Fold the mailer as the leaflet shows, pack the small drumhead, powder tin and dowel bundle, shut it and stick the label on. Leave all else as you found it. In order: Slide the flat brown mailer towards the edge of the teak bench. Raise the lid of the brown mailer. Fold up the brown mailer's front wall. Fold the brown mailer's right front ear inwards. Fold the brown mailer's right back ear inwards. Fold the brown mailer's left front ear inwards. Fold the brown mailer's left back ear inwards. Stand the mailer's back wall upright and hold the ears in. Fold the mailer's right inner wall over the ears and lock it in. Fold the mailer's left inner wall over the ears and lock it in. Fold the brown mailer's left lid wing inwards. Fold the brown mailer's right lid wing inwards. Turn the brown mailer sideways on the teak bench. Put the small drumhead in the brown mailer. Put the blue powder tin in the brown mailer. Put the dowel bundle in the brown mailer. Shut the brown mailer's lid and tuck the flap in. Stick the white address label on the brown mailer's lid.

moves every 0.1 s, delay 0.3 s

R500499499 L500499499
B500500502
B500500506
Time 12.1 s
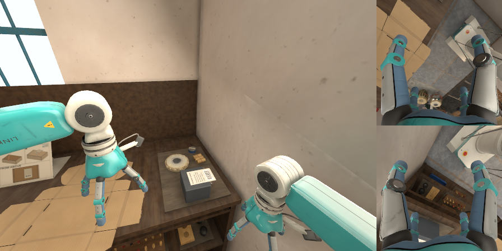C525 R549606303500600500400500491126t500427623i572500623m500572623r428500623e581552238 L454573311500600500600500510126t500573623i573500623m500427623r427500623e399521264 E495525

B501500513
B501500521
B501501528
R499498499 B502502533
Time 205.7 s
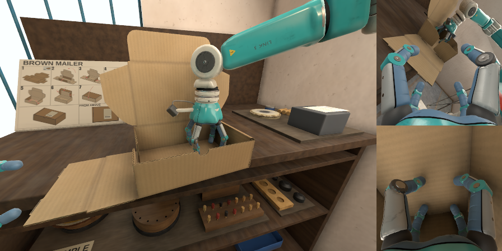C520 R513545335500600500557500582066t500460623i541500623m500540623r460500623e575471306 L435539286581508558507400504091t500553624i550500624m500449624r449500624e371520188 E495521

L514499512i501500500m500499500r499500500
L513499511
Ri492500499r508500500 L509499507
hold
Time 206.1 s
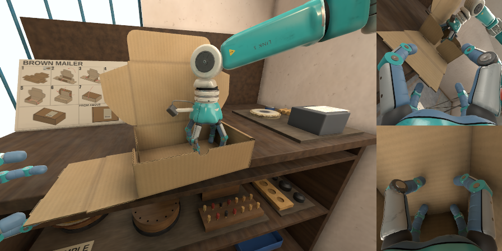C520 R513545335500600500557500582066t500460623i541500624m500540623r460500624e575471306 L441540290581508558506400505099t500556623i556500623m500444623r444500623e371523195 E495521

hold
Ri492500500
Rr509500500 L500499502
Ri495500500 L501494506
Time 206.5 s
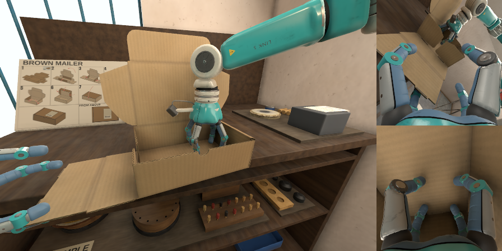C520 R513546335500600500557500582066t500460623i537500623m500540623r460500623e575471306 L444540292581508558507400505099t500556623i556500623m500444623r444500623e371523197 E495521

Ri496500500 L502489509
L502490507
Ri497500500 L502492503
L501489502
Ri498500500 L501484502501500499500
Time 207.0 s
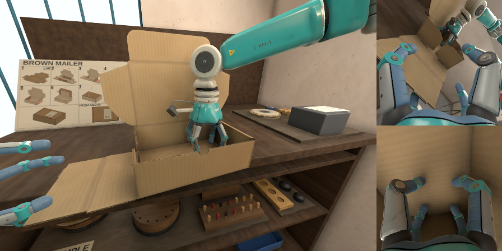C520 R513546335500600500557500582066t500460623i537500623m500540623r460500623e575471306 L445537295581508558507400505099t500556623i556500623m500444623r444500623e369521200 E495521

L502483503
Ri499500501 L503482505501500498500
L504480508501500498500
Ri500500501r510500500 L505477510501500498500m500503500
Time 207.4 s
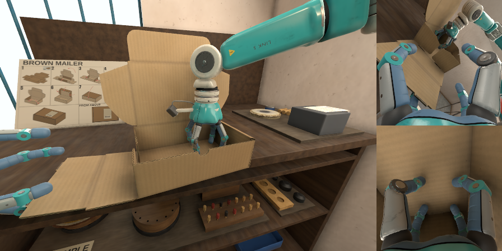C520 R513546335500600500557500582066t500460623i537500623m500540623r460500623e575471306 L445532295581507558506400504100t500556623i556500623m500443623r444500623e367519202 E495521

L507474515501500498500m500503501
Ri501500501 L509472519502501497500m500504501
L512473522502505497500m500504501
Ri502500501 L515475523502510497500m500505501
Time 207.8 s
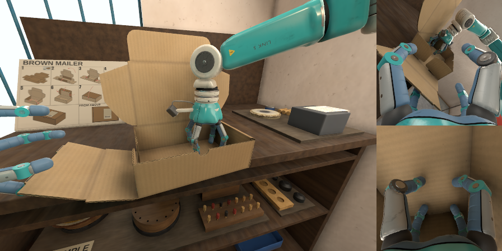C520 R513546335500600500557500582066t500460623i537500623m500540623r460500623e575471306 L447523298581504559503400503101t500556623i556500623m500442623r444500623e364515208 E495521

L519479521502512497500
Ri503500501m500500501 L522482518502512497500e509502539
L523488517501512498500e512504537
L523494517501510498500m500503500e516509533
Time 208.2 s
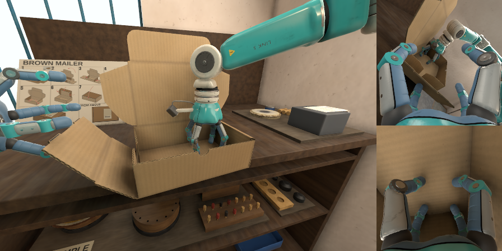C520 R513546335500600500557500582066t500460623i537500623m500540623r460500623e575471306 L451513306585499552500400500100t500556623i556500623m500443623r444500623e364514219 E495521

Ri504500501 L523500515501506498500e516511526
Rt500499500 L522501513501502498500e514509520
Ri505500501 L519501510
L515500507m500499500
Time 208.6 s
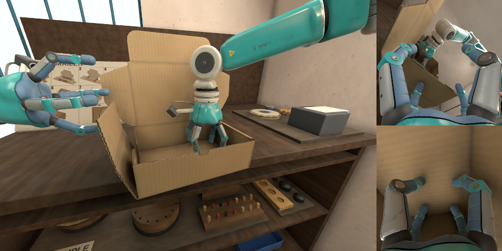C520 R513546335500600500557500582066t500460623i537500623m500540623r460500623e575471306 L462507313593495536495400498097t500556623i556500623m500446623r444500623e371518238 E495521

Ri506500501r510500500 L509500504m500498500
Rm500501500r510500500 Lm500498500
Rm500501500 Lm500498500
Ri506500501m500501500 Lm500497500
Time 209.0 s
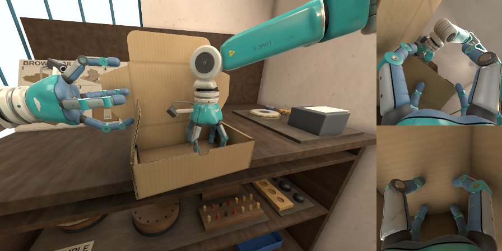C520 R513546335501600500557499582066t500460623i538500623m500540623r460500623e575471306 L469508317593493535494400497097t500556623i556500623m500446623r444500623e374519243 E495521

Ri507500502 L500501501501500500500
L497506500506496502500m500496500
Rt500500501 L494512500512492504500
Ri508500502 L492515499514491506500m500495500
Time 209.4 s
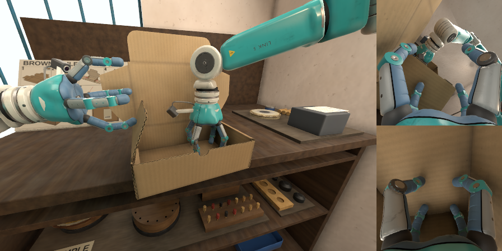C520 R514546335501600500557499582066t500460623i538500623m500540623r460500623e575471306 L469508317593494535494400497097t500556623i556500623m500446623r444500623e374519243 E495521

L492516499515491507500m500494500
L494518500517493510500
Ri509500501 L497520501519496513500m500495499
Rt500501500 L497521502520498515500m500500499
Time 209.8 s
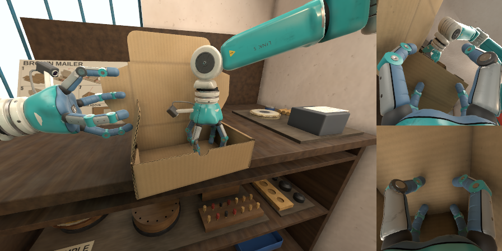C520 R513546335500600500557500582066t500460623i538500623m500540623r460500623e575471306 L466514316589494545504403478098t500556623i556500623m500445623r444500623e374524236 E495521

Ri510500501 L498520502518499516500m500502500
L501513503512504519500
L503504504505509524500
L503500505501511526500m500501500
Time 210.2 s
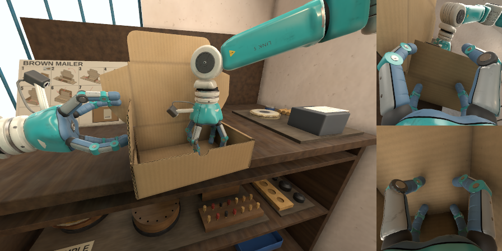C520 R513546335500600500557500582066t500460623i538500623m500540623r460500623e575471306 L465522316588500547526416452101t500556623i556500623m500442623r444500623e376528232 E495521

Ri510500502 L504499505500510525500
L506501505500507516500
Ri511500502 L509502505500503507500
Ri511500501 L512503505499500502500
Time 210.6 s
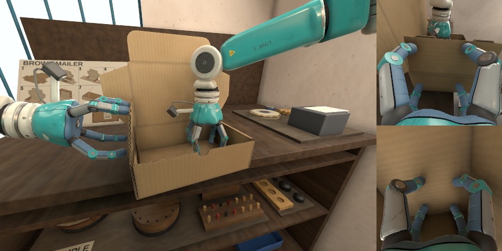C520 R513546335500600500557500582066t500460623i539500623m500540623r460500623e575471306 L466524317589526537543429444100t500556623i556500623m500443623r444500623e370513243 E495521

Rm500501499 L512502505499500501500
Rr509500500 L508501503
Ri510500501
Li499500501
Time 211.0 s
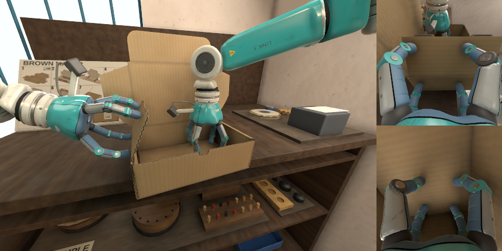C520 R514546336500600500557500582066t500460623i540500623m500539623r462500623e575471306 L470525319587536534549434443100t500556623i557500623m500443623r444500623e370505252 E495521

Rm500502500r505500500 Lm500502501
hold
Ri509500502m500503501r504500501 L504500502499501501500t500496500i495500500m500506500r505500500
L505501504495502511500t500488500i488500500m500513500r513500500
Rr503500501 L506503506491503522500
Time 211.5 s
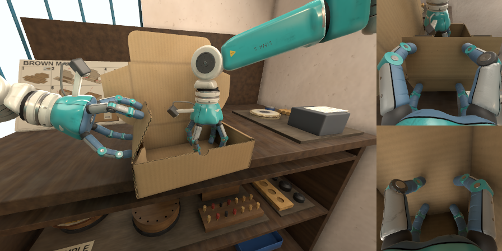C520 R514546336500600500557500582064t500461623i540500623m500539623r463500623e576471306 L470525319587536534549435443100t500556623i557500623m500443623r443500623e371504253 E495521

Rt500499500r502500501 L507504506490502527500i488500500m500514500r513500500
L508506505490501528500t500496500i488500500m500513500r512500500
Rr501500501 L507507504491500526500t500497500i488500500m500513500r512500500
L506508503492500523500t500496500i488500500m500512500r512500500
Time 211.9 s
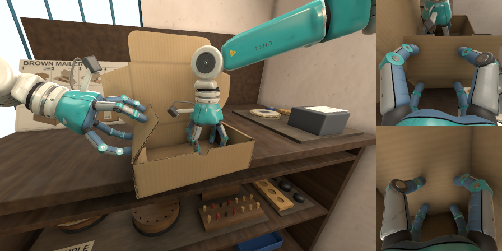C520 R514546336500600500557500582065t500461623i540500623m500540623r463500623e576471306 L471526320578556528561442447083t500546623i550500623m500449623r453500623e374492263 E495521

Rr500500501 L506508502492500521500t500490500i488500500m500500501r499500500
L505509502492500519500t500488500i488500500m500497500
Rr499500501 L504510502493501517500t500488500i488500500
Ri508500502 L502509501494501516500t500488500i488500500
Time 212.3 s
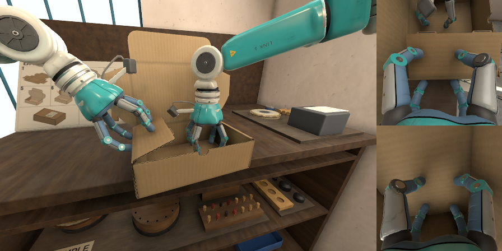C520 R514546336500600501557500582066t500461623i540500623m500540623r463500623e576471306 L472529321552583520579461453068t500541623i542500623m500460623r461500623e384483276 E495521

Rr498500502 L501508501494500516500t500487500i487500500
Rr497500502 L500508501494500515500t500487499i487500499
L499509501496500512500i486500499
Ri508500501r496500502 L497510500497500509500t500496498i497500499m500503500r503500500
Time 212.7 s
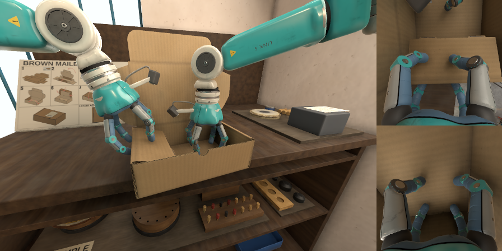C520 R513546336500600501557500582066t500460623i540500623m500540623r463500623e576471306 L473532321533594512586476455060t500530624i532500624m500456623r458500623e392480282 E495521

Rm500503500 L497509500499500510500t500495497i494500497m500509499r509500499
Rr495500502 L498508499502500512500i494500496m500510499r510500499
L499507499505499513500t500494498i494500497m500509499r509500499
Rr494500502 L498507499507499513500e517491507
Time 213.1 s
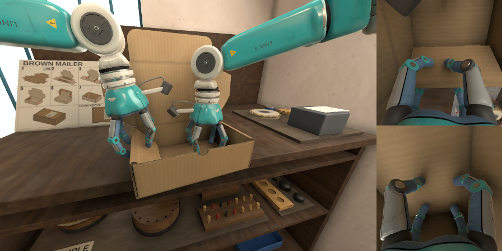C520 R513546336500600501557500582066t500460623i540500623m500540623r463500623e576471306 L473535321516598507589488457050t500520623i521500624m500456623r458500623e400478287 E495521

L498508499508499510500t500495499i496500499m500504499r504500499
Rr493500502 L498508498508500506500t500495499i495500499m500505499r504500499
L496507498508500504500t500495499i494500499m500505499r505500499
Rr492500502 L494508498507500503500t500494498i494500498m500506499r506500499
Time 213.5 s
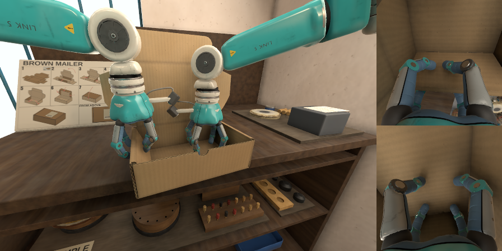C520 R513546336500600501557500582066t500460623i540500623m500540623r463500623e575471306 L472538321496599515590510458036t500516621i516500620m500467622r469500622e407474290 E495521

L493509498506500503500t500493498i493500497m500506499r506500499
Rr491500503 L493510498506500503500t500493497i492500496m500507498r507500498
Rt500499501i507500502 L492511497505500504500
Rr490500503 L491511497505499504500
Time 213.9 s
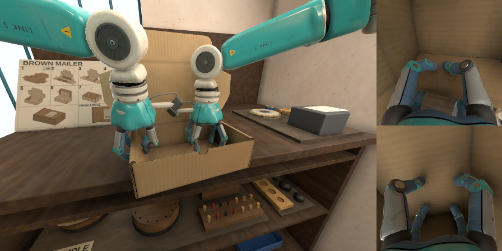C520 R513546336500600501557500582066t500460623i540500623m500540623r463500623e575471306 L472538321492596527590518460032t500515621i513500620m500470621r471500621e408473290 E495521

L490511497504499505500
Ri507500501r489500502 L490511497504500505500
Rr488500502 L489511497502500507500
L488511498501499508500
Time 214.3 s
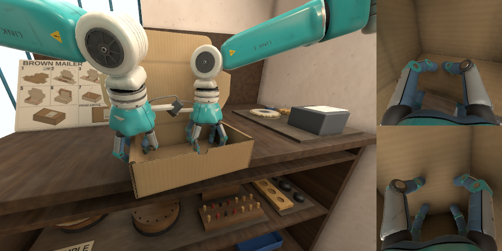C520 R513546336500600500557500582066t500460623i540500623m500540623r463500623e575471306 L472538320491593535589524462031t500515621i513500620m500470621r472500621e408473290 E495521

Rr487500502 L488510498500499510500
L490510497500500509500
Ri502500501 L492513497504500503500
Rt500502499i501500500m500501500r497500501 L493517497508500497500
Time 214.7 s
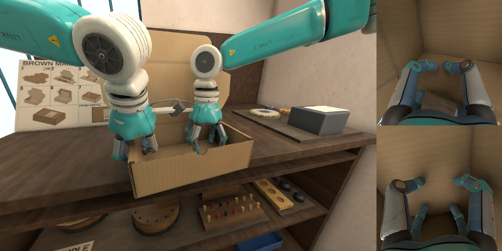C520 R513545335499600500557500582066t500460624i543500623m500539623r460500623e575471306 L471538320484590541588532464032t500516622i513500620m500470621r472500621e411472291 E495521

Rt500508498i490500499m500491498r509500499 L493516497505500497500
Rt500513497i482500497m500484496r519500497
Rt500513497i478500496m500482495r523500496
Rt500504499i484500498m500494498r518500498 L494512498498499502500
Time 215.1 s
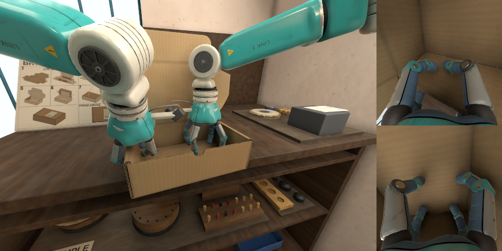C520 R512546335500600500557500582063t500461623i546500623m500538623r456500623e574471306 L471540320485585550588535467033t500517622i513500620m500470621r471500621e410474291 E495521

Rt500497501i493500500m500504501r508500500
R504511501t500493503i502500502m500510503r498500502
Rt500491503i507500503m500511503r493500503
Rt500490503i508500503m500512503r491500503
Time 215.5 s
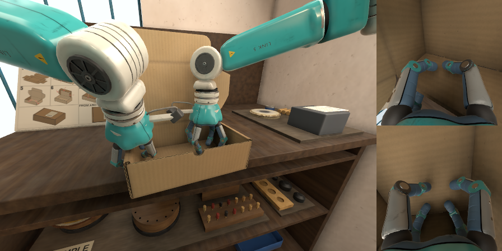C520 R513546335500600500557500582034t500474619i528500620m500522619r473500619e575471306 L471540320485585551588535467033t500516622i513500620m500470621r471500621e410474291 E495521

Rt500490503i508500503m500512503r491500503 L494510498t500488495i488500494m500511497r512500497
Ri508500503m500512503r491500503 L494507498t500484492i483500490m500517494r518500494
Rt500493502i507500502m500512502 L493504498m500517494
Rt500494502i507500502r493500502 L493501498i483500489
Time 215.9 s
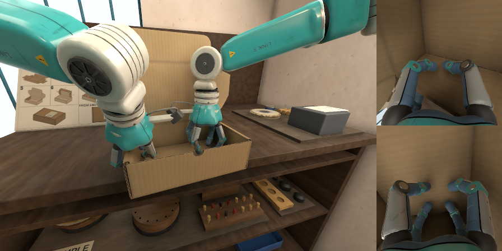C520 R513546335499600500557500582040t500471620i529500620m500524620r472500620e575471306 L471540320485585551588535468032t500516622i513500620m500470621r471500621e410474291 E495521

Rr493500502 L493499499m500513495
Rt500495502m500511502 Li483500489m500510496r512500495
Lm500506498r508500496
Ri505500502 Lm501504499r506500497
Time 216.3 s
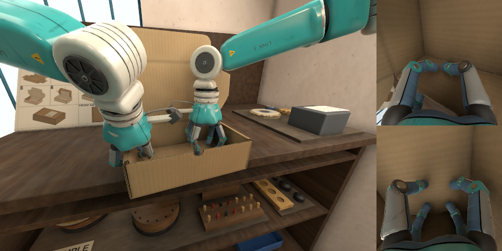C520 R513546335499600500556500583047t500467621i532500621m500527621r469500621e575471306 L470540319485585550588535467022t500512621i512500620m500476620r477500620e409474290 E495521

Lt500492495m501504499r506501498
Rm500511502r494500502 L498499499m501504499r506501498
Li486501491m502504499r506501498
Li486501490m502504498r506501497
Li486501490m502504498r506501497
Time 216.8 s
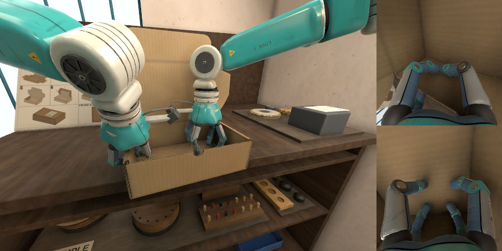C520 R513546335499600500556500583048t500466621i533500621m500528621r468500621e575471306 L469540319484585549588535467015t500509619i509500619m500481619r481500619e409474290 E495521

L498500499t500495497i491501494m502500500r502501499
L497503499500500500500t501498499i495502497m503495502r497502501
L496507498t501500500i498502498m503492502r494502502
L495510498500500501500t501501501i499502500m503491503r492502503
L495511498500499501500t501498501i496502500m500499501r499500501
Lt501497501i496501500m500501500r501500500
Lt501497500i496501500m500501500r501500500
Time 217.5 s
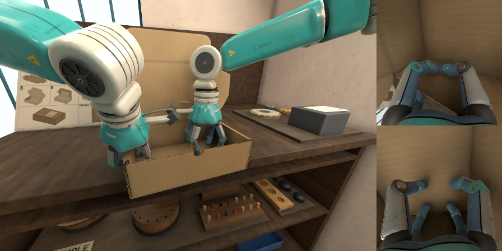C520 R513546335499600500556500583048t500466621i533500621m500528621r468500621e575471306 L469541319485585550588535467019t500509619i510500618m500477620r479500619e408474290 E495521

Lt501498500i496501499
L495507499t501499499i496501498m500499500r499500500
Lt501495498i491501496m500504499r504500499
L495505499t501488493i482501488m500516493r515500493
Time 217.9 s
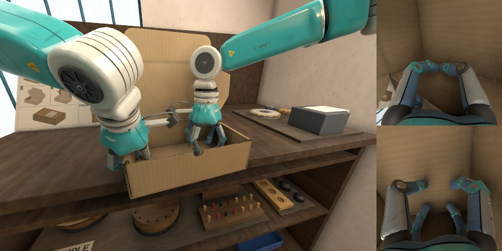C520 R513546335499600500556500583048t500466621i533500621m500528621r468500621e575471306 L469542319485585551588535467022t500510622i511500621m500474621r476500621e408475290 E495521

L495504499t501481487i473501479m500526486r525500486
Lt501482487m500520488r520500488
Lt501483488i474501479m500515492r517500490
Lt501483488i474501479
L495504498t501483488i474501479
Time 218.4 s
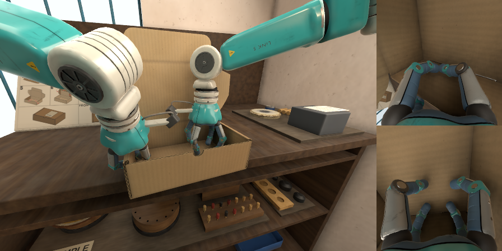C520 R513546335499600500556500583048t500466621i533500621m500528621r468500621e575471306 L469542319485585550588535467011t500507620i508500620m500483618r482500618e408475290 E495521

L495507498501499501500t501483488i474501479
L494510497501499500500t501483488i474501479m501515492
L494513497501499499500t501483488i474501479m501515492
L494516496501499499500i476500481m500516491r518500490
L493518496501499499500
L493520496
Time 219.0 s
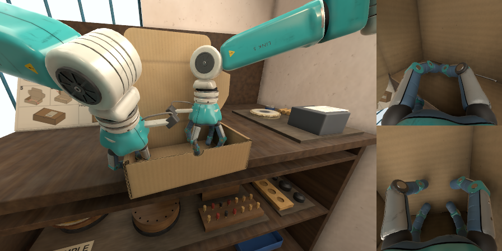C520 R513546335499600500556500583048t500466621i533500622m500528621r468500621e575471306 L469542319486584552588534467011t500507620i509500620m500483618r482500618e407476290 E495521

L494520496500498501500
hold
hold
hold
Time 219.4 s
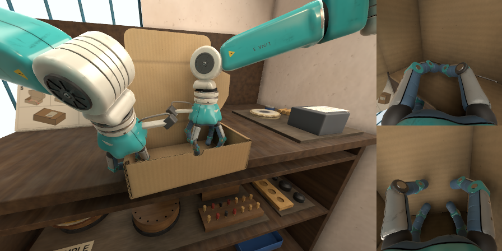C520 R513546336499600500556500583048t500467621i533500622m500528621r468500621e575471306 L468543319489583554589533467011t500508620i509500620m500483618r483500618e406476290 E495521

hold
Lt500485490i478500485m500512494r514500494
L494520496t500489493i483500489m500506497r509500497
Lt500492495i487500492m500502499r504500499
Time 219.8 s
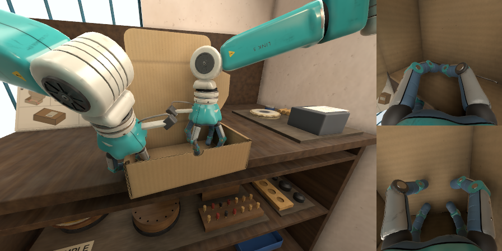C520 R513546336499600500556500583048t500467621i534500622m500528621r468500621e575471306 L468543319489583555589533467011t500508620i509500620m500483618r483500618e406476289 E495521

Lt500494497i490500495m500499501r501500501
Lt500495498i492500497m500497502r499500502
L493519496t500497498i494500497m500495502r498500501
Lt500497499i495500498m500495502r497500502
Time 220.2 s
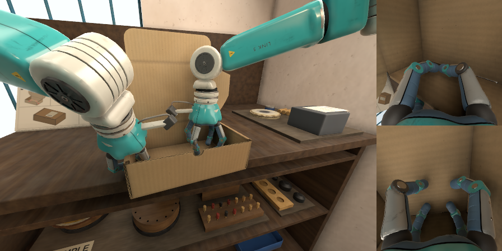C520 R513546336499600500556500583048t500467621i534500622m500528621r468500621e575471306 L469543319489583555589533467011t500508620i509500620m500483618r482500618e406477289 E495521

Lt500498499i496500498m500496501r496500501
Lm500497501r497500501
Li496500498m500497501r497500501
L494514498500497504500t500498499i497500498m500498500r499500500
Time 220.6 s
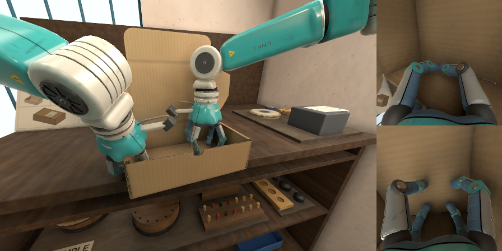C520 R513546335499600500556500583048t500467621i534500622m500528621r468500621e575471306 L469544319491584554589531466016t500508621i510500620m500479620r480500620e405477289 E495521

L495508499498497506500t500499500i499500500m500501500r501500500
L495501500496497509500t500501500i501500500m500501500r499500500
L497495501496498510500t500501499i501500500m500499500r498500500
L498489502495497509500t500501499i502500500m500497500r496500500
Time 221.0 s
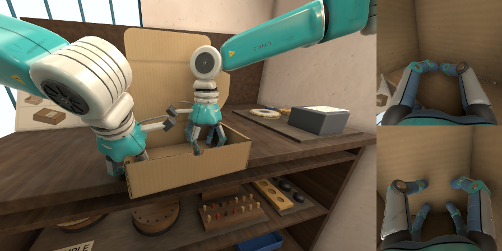C520 R513546335499600500556500583048t500467621i534500622m500528621r468500621e575471306 L468544319489585552589532466021t500510622i512500621m500476621r478500620e406477289 E495521

L500482499491497504500t500501498i502500499m500495500r496500500
L501477497487498498500t500512499i513500500m500490501r490500502
L501473495483499493500t500515499i515500500m500492501r492500502
L502470494480499490500t500515500i513500501m500496502r495500502
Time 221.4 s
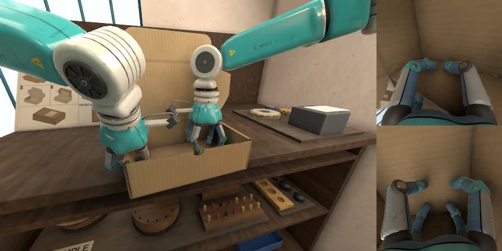C520 R513546335499600500556500583048t500467621i534500622m500528621r468500621e575471306 L468541319481587546586537465028t500516623i516500622m500474621r476500620e409474290 E495521

L502465496478499490500t500505500i505500501m500500501r500500501
L499463498479500490500t500499501i501500501m500503501r503500501
L486467498487499483500m500504501
L473476496495498477500
